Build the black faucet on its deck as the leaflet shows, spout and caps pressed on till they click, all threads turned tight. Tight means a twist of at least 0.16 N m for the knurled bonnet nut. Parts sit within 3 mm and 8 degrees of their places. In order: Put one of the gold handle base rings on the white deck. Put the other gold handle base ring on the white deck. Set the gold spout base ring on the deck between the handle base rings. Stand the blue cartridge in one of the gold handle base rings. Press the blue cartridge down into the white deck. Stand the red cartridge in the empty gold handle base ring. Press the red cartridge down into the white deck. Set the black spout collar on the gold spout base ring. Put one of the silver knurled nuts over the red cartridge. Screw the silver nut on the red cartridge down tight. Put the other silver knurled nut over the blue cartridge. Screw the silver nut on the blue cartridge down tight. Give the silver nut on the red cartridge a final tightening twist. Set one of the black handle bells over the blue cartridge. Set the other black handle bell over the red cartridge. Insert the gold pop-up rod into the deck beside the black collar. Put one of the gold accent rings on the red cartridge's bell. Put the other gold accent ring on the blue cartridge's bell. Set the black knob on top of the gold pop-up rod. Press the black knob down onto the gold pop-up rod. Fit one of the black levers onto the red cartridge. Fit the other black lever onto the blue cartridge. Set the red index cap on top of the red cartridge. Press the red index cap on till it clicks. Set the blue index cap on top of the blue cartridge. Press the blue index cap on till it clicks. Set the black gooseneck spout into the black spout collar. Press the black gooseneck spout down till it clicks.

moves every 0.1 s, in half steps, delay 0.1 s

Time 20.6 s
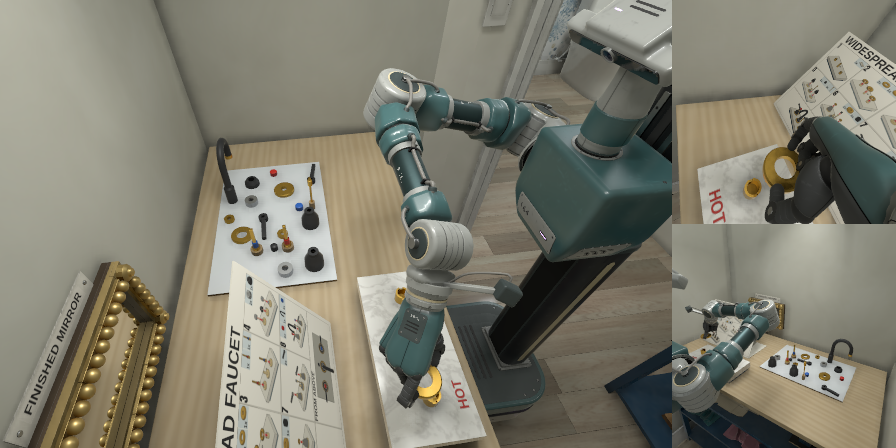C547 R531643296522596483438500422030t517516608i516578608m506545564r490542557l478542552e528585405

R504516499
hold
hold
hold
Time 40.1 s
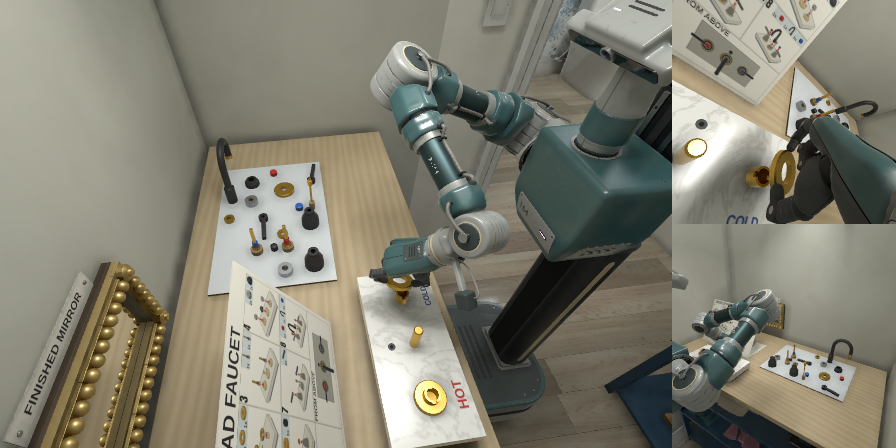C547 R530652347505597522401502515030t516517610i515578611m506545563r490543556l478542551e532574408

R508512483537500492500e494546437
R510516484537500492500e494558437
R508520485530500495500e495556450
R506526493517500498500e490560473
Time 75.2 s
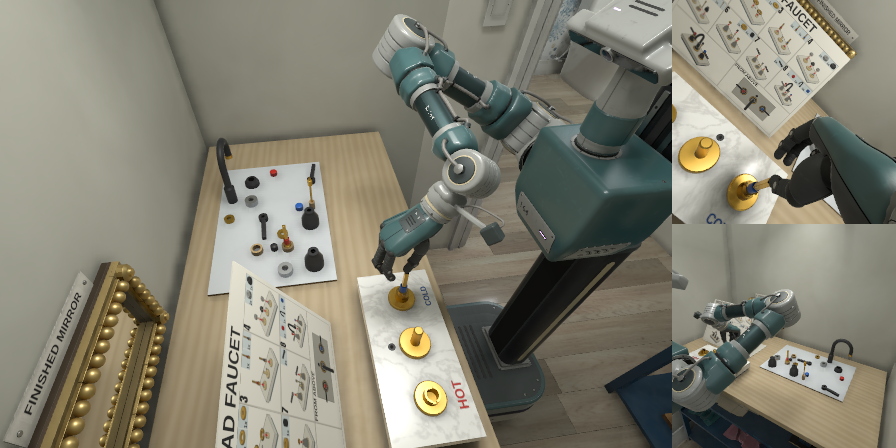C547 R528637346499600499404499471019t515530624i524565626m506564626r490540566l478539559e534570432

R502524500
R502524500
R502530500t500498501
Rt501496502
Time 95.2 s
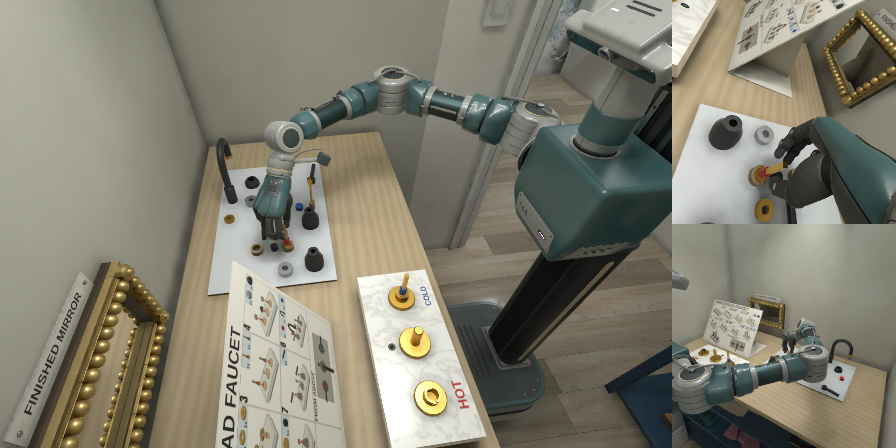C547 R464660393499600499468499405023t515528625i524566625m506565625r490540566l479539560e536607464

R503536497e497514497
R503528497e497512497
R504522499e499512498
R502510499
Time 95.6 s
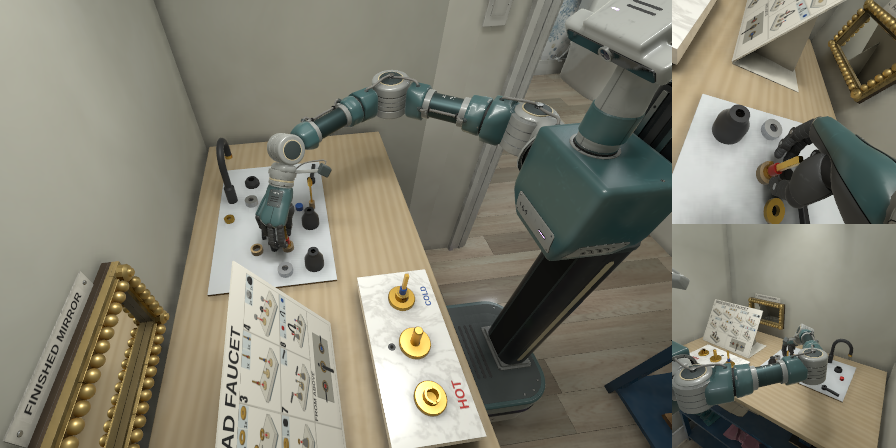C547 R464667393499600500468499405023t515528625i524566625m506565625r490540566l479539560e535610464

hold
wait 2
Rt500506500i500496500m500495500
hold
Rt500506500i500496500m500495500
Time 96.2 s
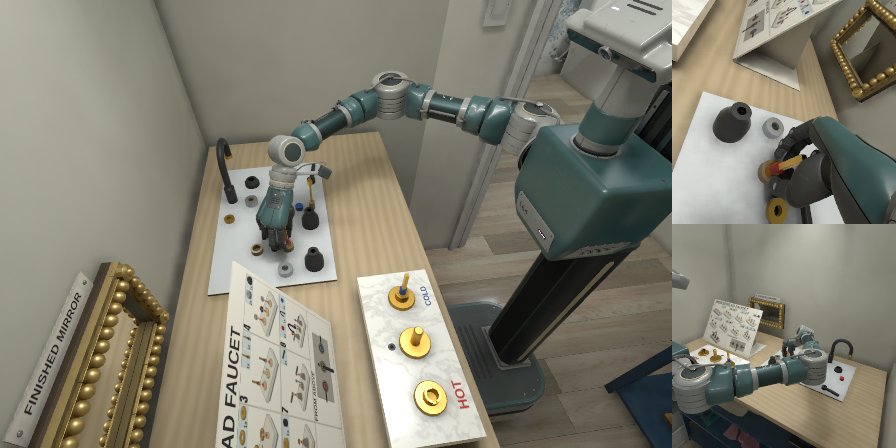C547 R464668393499600499468499405021t515529625i524565625m506564625r490540566l479539560e535610464

Rt500505500i500495500m500495500
Rt500500499m500495500
Rt500500499i500495500m500495500
Ri499500500m500494500
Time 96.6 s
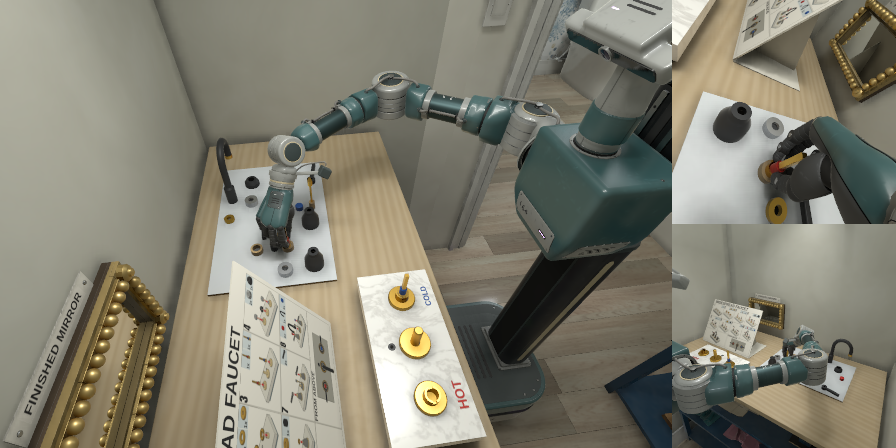C547 R464668393499600499468499405010t515533625i524560625m506557626r490540566l479539560e535610464

Rm500494500
Rt501505499i499498499m500499499l500500499
Rt501507498i500496499r500500497l501500497
Rt501506499
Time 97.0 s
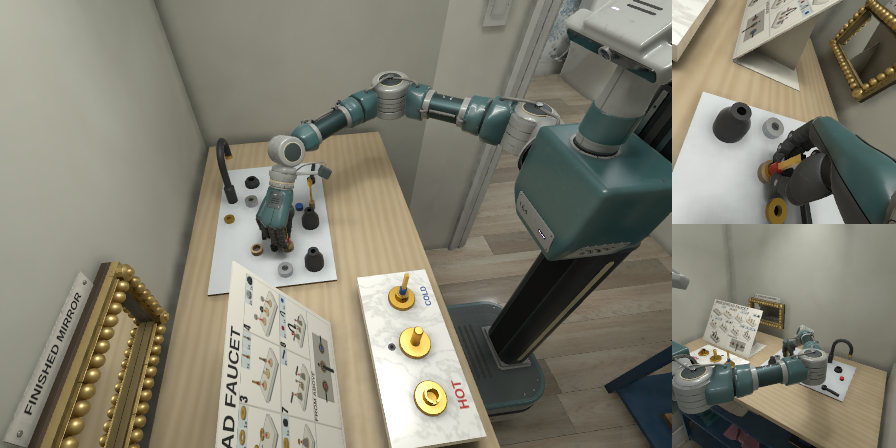C547 R464668393499600499468499405008t515532624i523559625m506552626r490540566l478539560e535610464

Rr500500497
Rm500499499r500501498l500501498
Rr500501498
hold
R502492499
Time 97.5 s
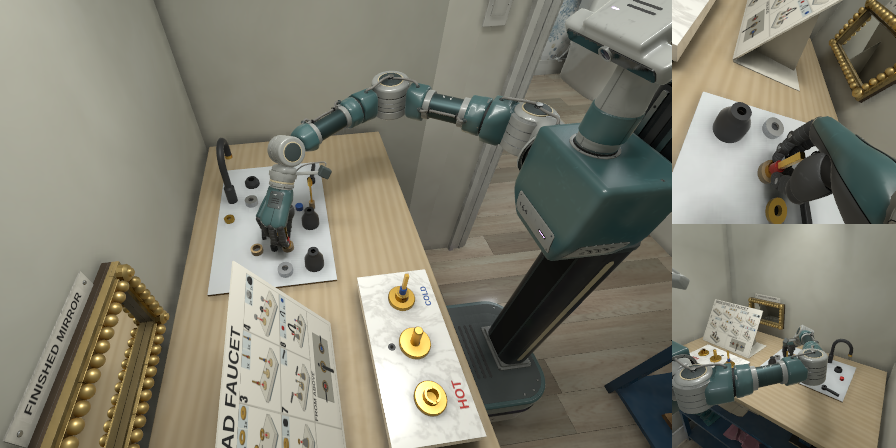C547 R464668393499600499468499405007t515534624i524559626m506553624r490541562l479540556e535610464

R502478499t501505499i499496499r499500499l500500499
R502458499
R502444499
R505440495i499495498r500501499
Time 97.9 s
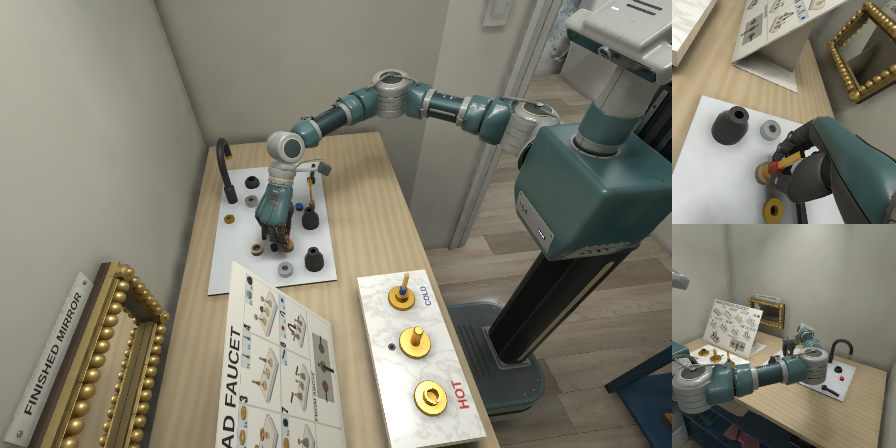C547 R464664393499600499468499405007t515534624i524559626m506553624r490541561l478540555e536609464

R511446486t501506498i499494498m500499500
R526454467t501507498r500501498l500501499e499472496
R544464443l500501498e501472496
R557470423i498494498r500501498e496472489
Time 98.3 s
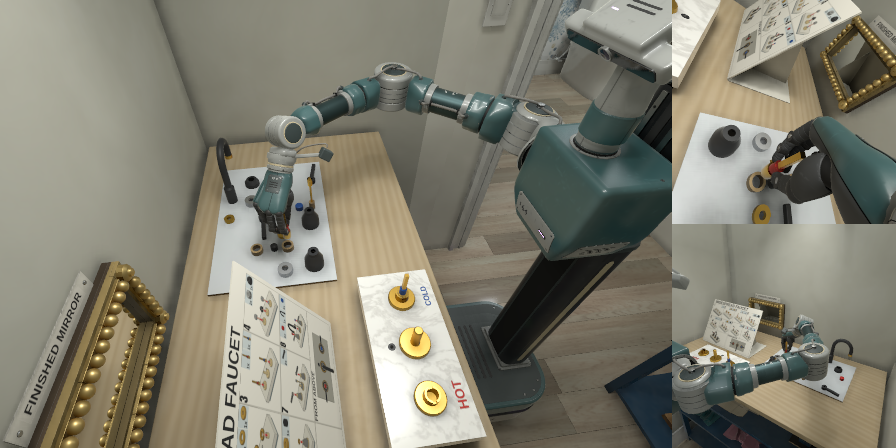C547 R467653390499600499468499405006t514535624i524559626m506553624r490542560l478540554e536604464

R566476413t502507498e492474482
R566482411
R568486411
R568486411500502500500
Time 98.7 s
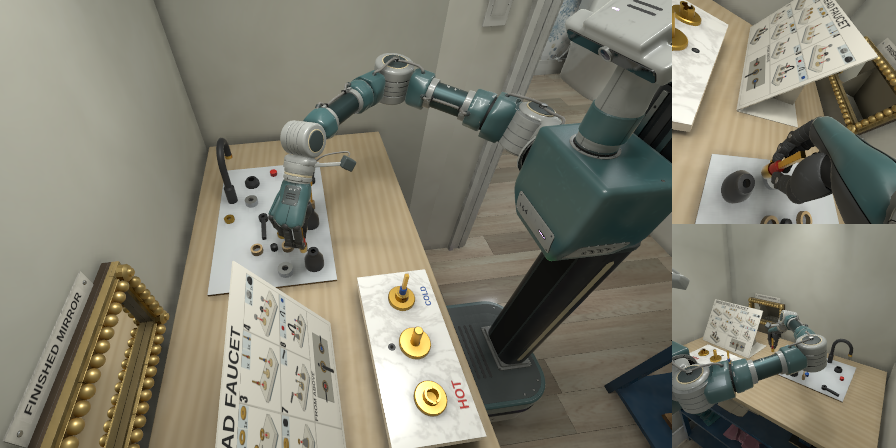C547 R479648374499600499468499405006t514535624i524559626m506553624r490542558l478541553e535598461

R569486409e485472459
R567488409e485466451
R567488409e484466445
R568488411
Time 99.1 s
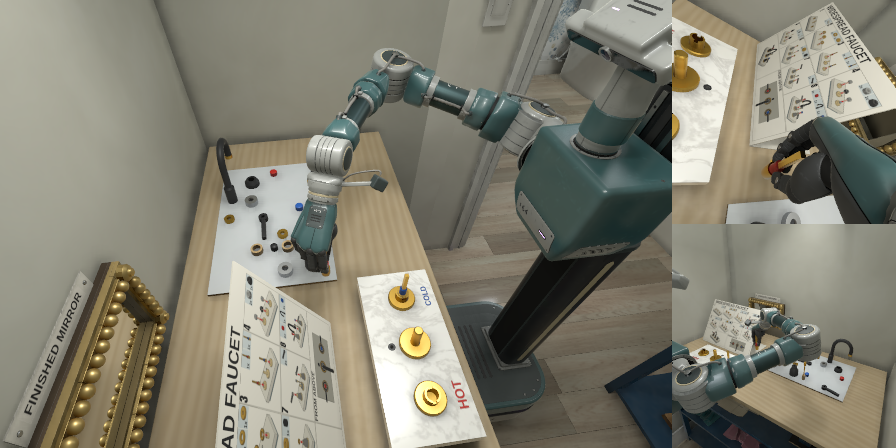C547 R492646355499600499468499405006t514535624i524559626m506553624r490542558l478541553e532592453

R568488411
R568490411
R567488409e491468424
R569488409500502500500
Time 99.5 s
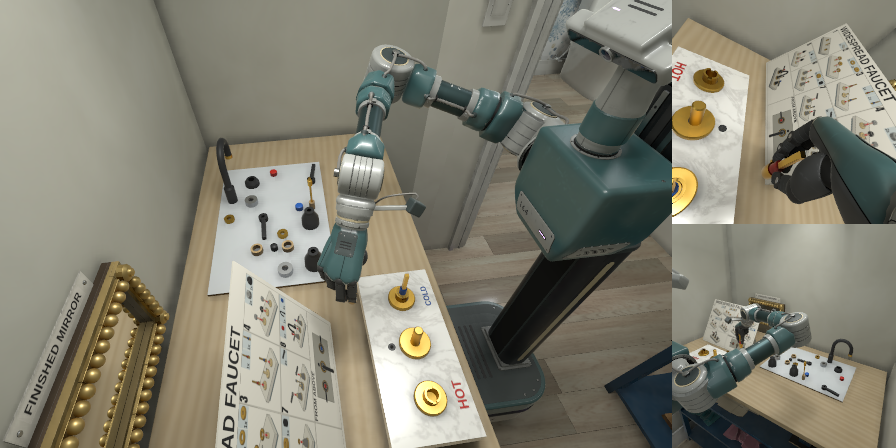C547 R505644337500600499468499405006t514535624i524559626m506553624r490542558l478541553e529586440

R569490409
R568492411
R566494411e505480411
R564498412e511478410
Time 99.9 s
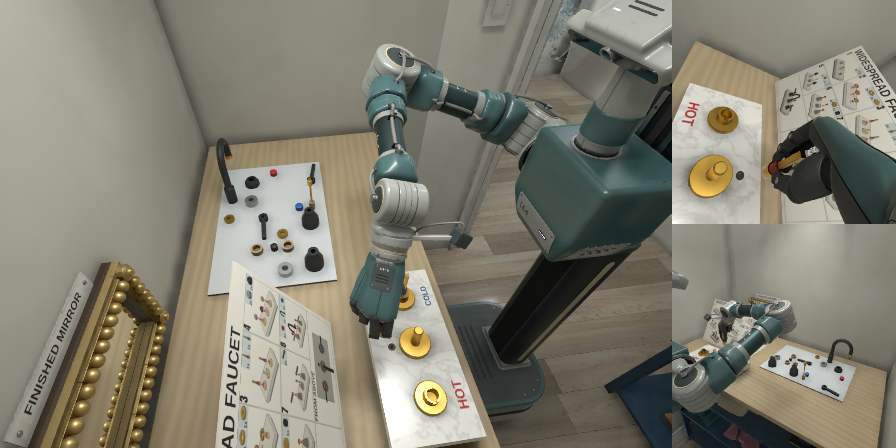C547 R519642319500600500467499406006t514535624i524559626m506553624r490542558l478541553e528580423

R563504414e513486411
R554510428
R538516451e504512448
R520516474e498518473
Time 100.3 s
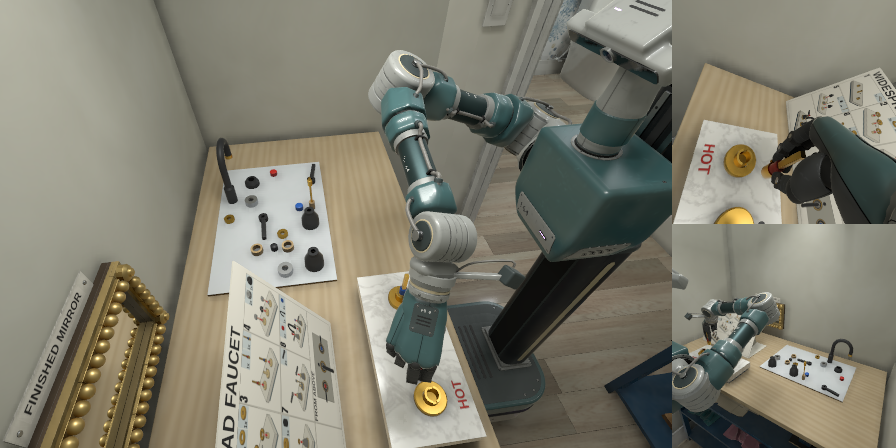C547 R531642301500600500467500406006t515535624i524559626m506553624r490542558l478541553e531577405

Re496516491
hold
hold
hold
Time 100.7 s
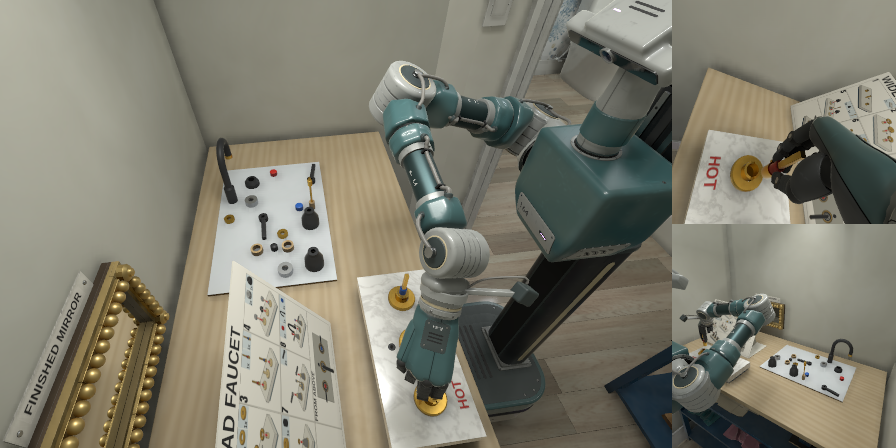C547 R534644298500600499467499406006t514535624i524559626m506553624r490542558l478541553e531579401

hold
R502500500t503507498i499492498
R501500502
hold
hold
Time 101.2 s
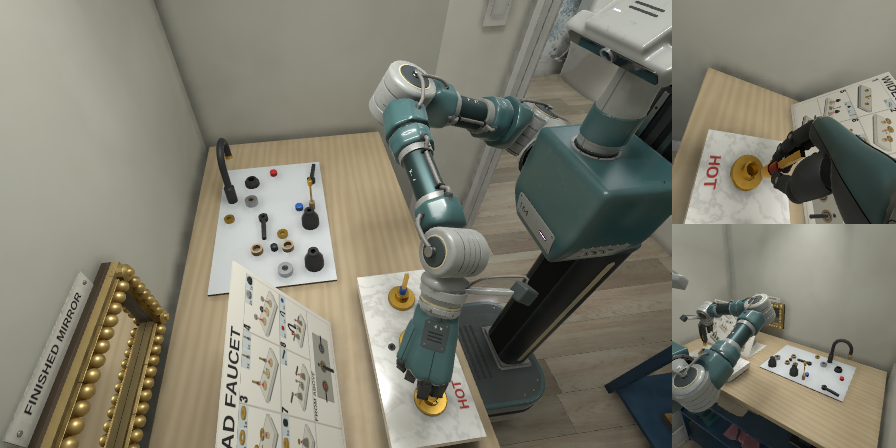C547 R534644298500600499467499406006t515535624i524558626m506553624r490542558l478541553e531579402

hold
R515510495494510501500e492520500
R525522491488518499500e487532501
R524528493488514497500e485540501
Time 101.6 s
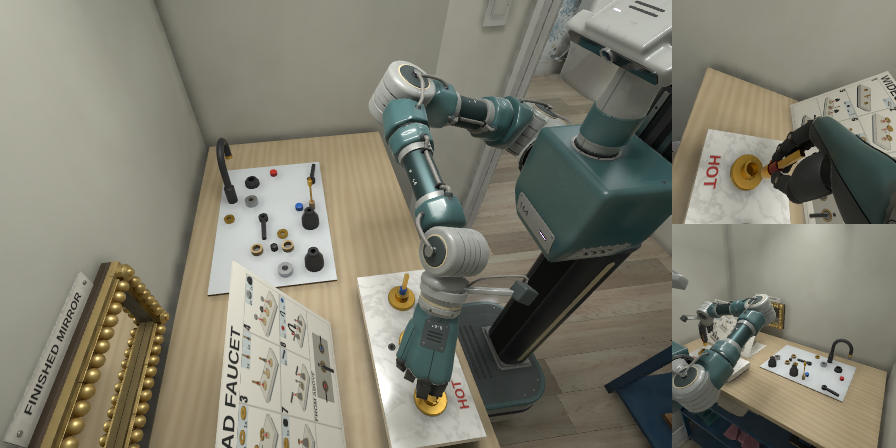C547 R534645298500600498465498406006t515535624i524558626m506552624r490542558l478541553e530580402

R513524497492506498500e487538501
R504520499e489536502
R502516499e492532500
R502510499
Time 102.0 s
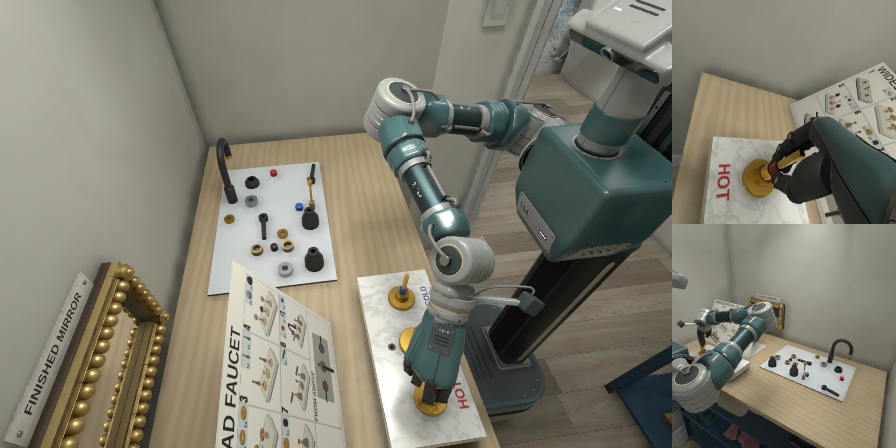C547 R537650297501600492459493409006t515535624i524558626m506552624r490542558l478541553e528588402

hold
hold
Rm500501501
R502500500
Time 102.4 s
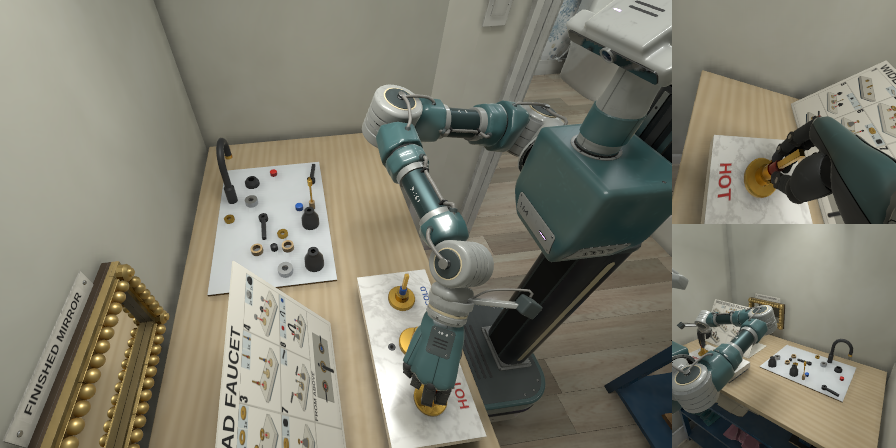C547 R537652297501600492459493409006t515535624i524558626m506552624r490542558l478541553e527590402

R502506500500498500500
R502510500500494500500t502506498i498493497m500497498
R502508500
hold
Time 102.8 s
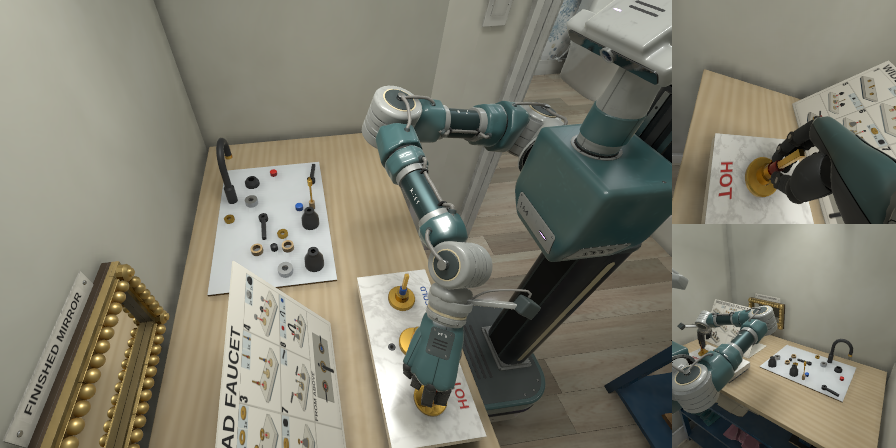C547 R537653297501600492460493408006t515535624i524558626m506553625r490542558l478541553e527591402

Rm500500501
hold
R502504500t502505499i499495498
Rt501502500i500498500m500500499
Rt500499500i500501500
Rt500499500i500501500m500501499
Rt500498500i500502500m500502500
Rt500497500i500502500m500503500
Rt500494500i500504500m500507501r500499501l500500501
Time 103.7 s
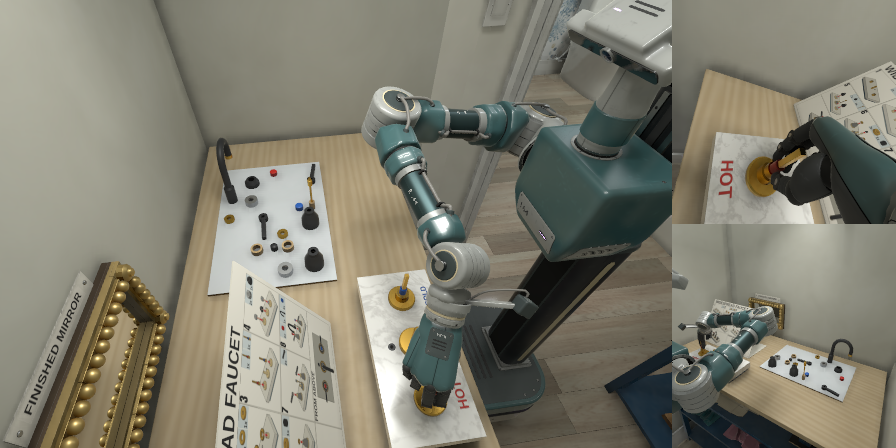C547 R537653297501600492461493408009t515533624i524561626m506553624r490542558l478541553e527591402

Rt500493500m500510501r500500502
Rt500494500m500510501r500497504l501497503
Rt500499501m500506501r500497504l501498504
R502496500t500502501r500498504l500499502
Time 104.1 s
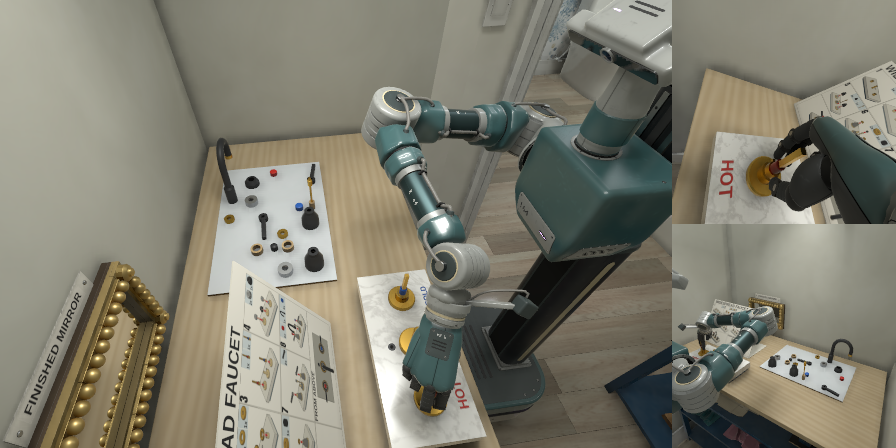C547 R537654297501600492461493408023t515526624i524564626m507563625r490540561l478539555e527591402

R502476500501498502500t500503500l500500502
R502456499503496503500r500500502l500500502
R502444499505496503500
R502444499506494501500r500501502l501500502e505484497
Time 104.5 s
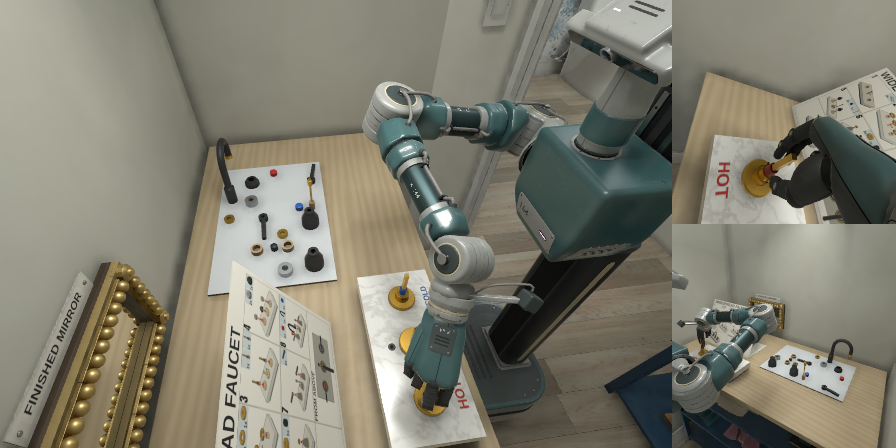C547 R537648297500600494463494407021t515529624i524564626m507565625r490539564l478539558e527589402

R500444498508494502500e501498496
R500448498508496502500
R502458492504498501500
R501472486
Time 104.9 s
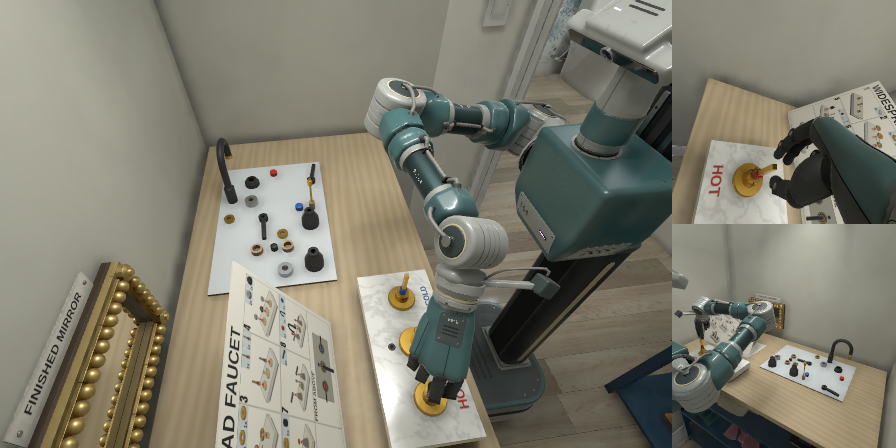C547 R537637297499600498466498406020t515529624i524564626m507565625r490540566l479539559e528586401

R498488489
R499496496
hold
hold
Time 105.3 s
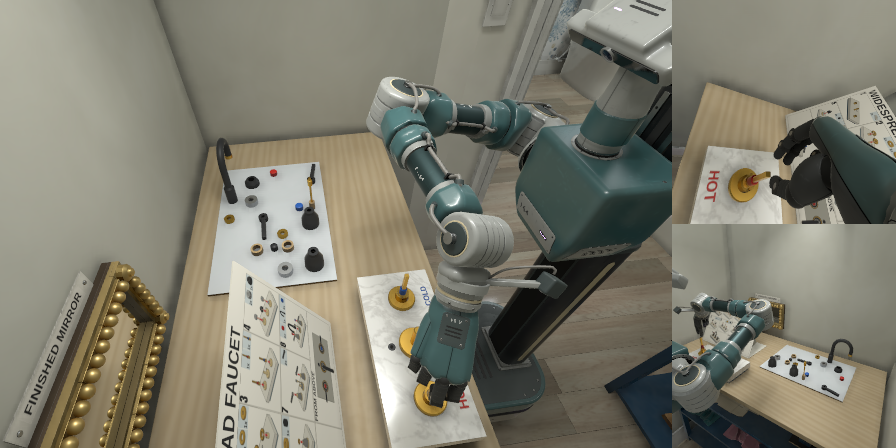C547 R537634295499600498466498406020t515529624i524564626m507565625r490540566l479539559e529585400

R503504488
R501508480
R500514482
R500516492
R500516500
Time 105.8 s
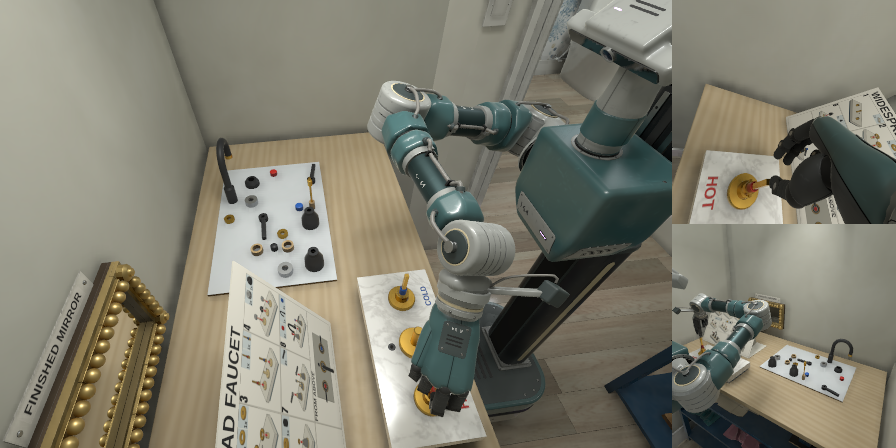C547 R536636292499600498466498406020t515529624i524564626m507565625r490540566l479539559e529586397

R500512502
R500514502
Rt500498501
R502510500
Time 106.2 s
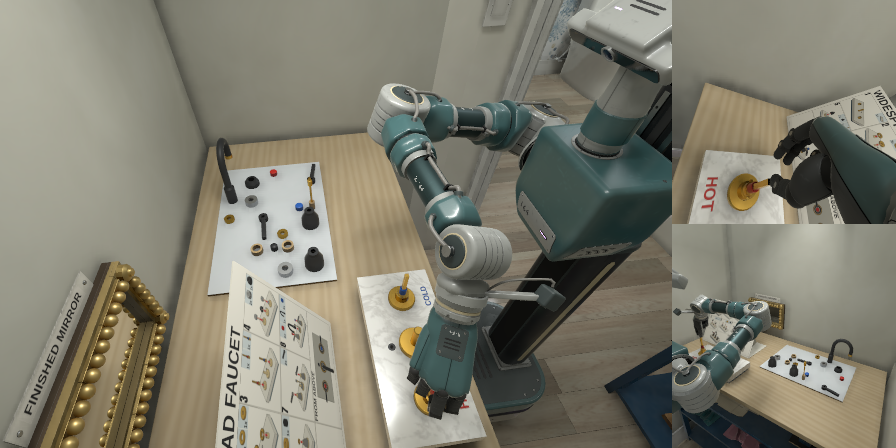C547 R536637292499600498466498406019t515531624i524564626m507565625r490540566l479539559e529587397

hold
Rt500497501
hold
R501508502t499496502
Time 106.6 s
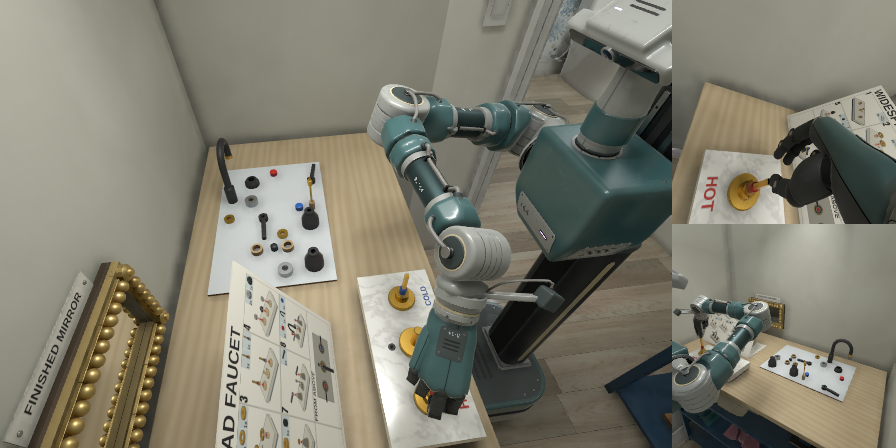C547 R536638292499600498466498406019t515531624i524564626m507565625r490540566l479539559e529587397

Rt499496501
R501508504
R501512502
R500516502
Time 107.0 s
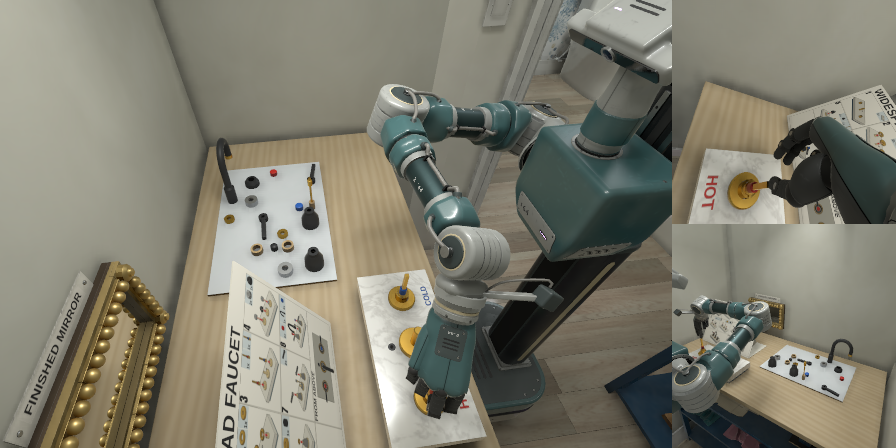C547 R536638293499600498466498406022t515528625i524564626m507565625r490540566l479539559e529587397

R500518500
R502520500t500500501
R502518500t500501500
hold
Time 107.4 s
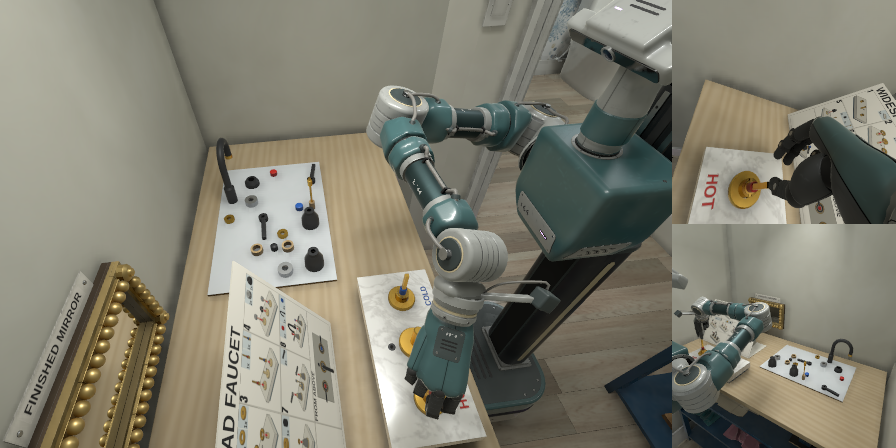C547 R536640293499600498466498406022t515528625i524564626m507565625r490540566l479539559e529588397

hold
R501512496
R502510492
R502508490
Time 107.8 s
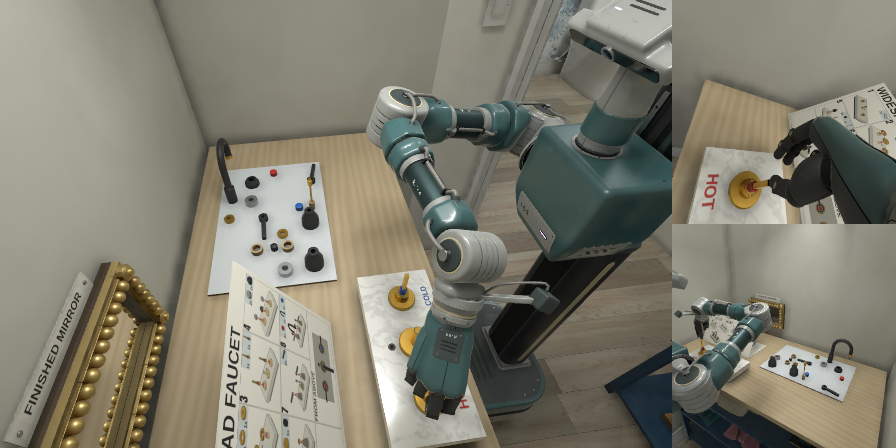C547 R536640292499600498466498406020t515530624i524564626m507565625r490540566l479539559e529588397

R502508492
R503508495
Rt501501500
hold
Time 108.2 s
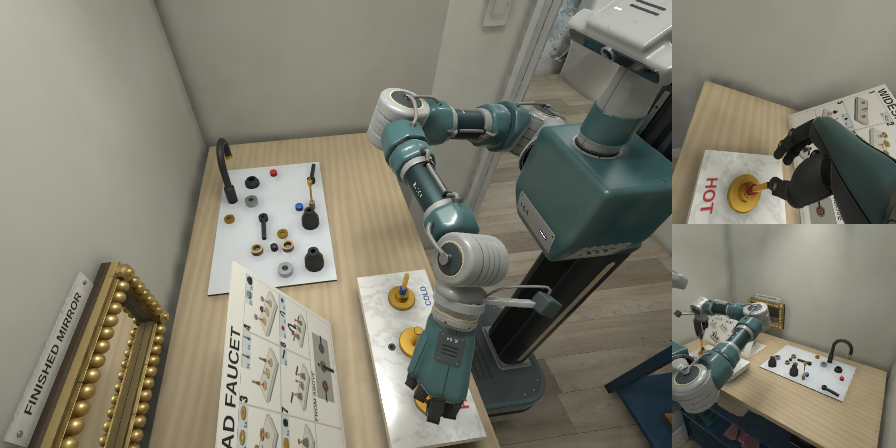C547 R536640291499600499466498406022t514528625i524564626m507565625r490540566l479539559e529589396

hold
R502494500t502496500i499505500m500505500
R499480504500504502500t502489500i499511500m500511500e503484507
R486472523500512502500t501485500i500514500m500514500e500476525
R472476549500520500500t499490500e497472547
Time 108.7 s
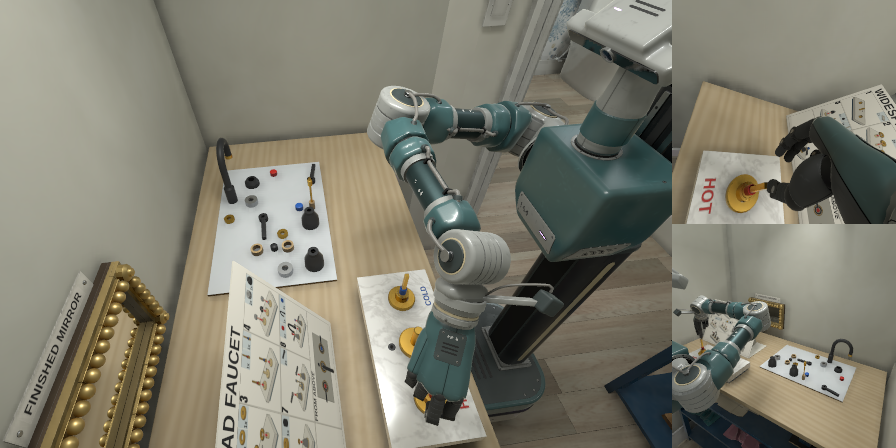C547 R535637292499600499464498407036t516521625i523572626m507572625r490540566l479539559e529587396

R455488576498530500500e492480570
R446496590498536500500
R442506597500538500500
R442510597500538500500
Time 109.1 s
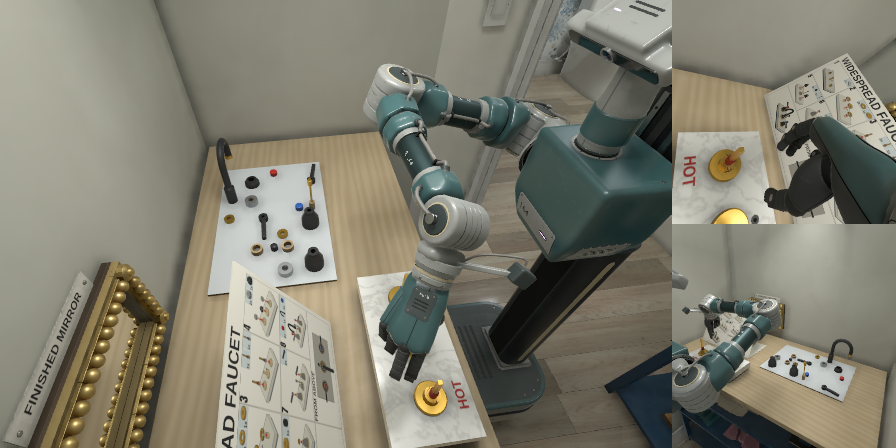C547 R526635307499600498445497416051t515514625i524579626m507580625r490540566l479539559e528583409

R442512597500540500500
R442514597500540500500e504496577
R443514595502538500500
R443514595502538500500
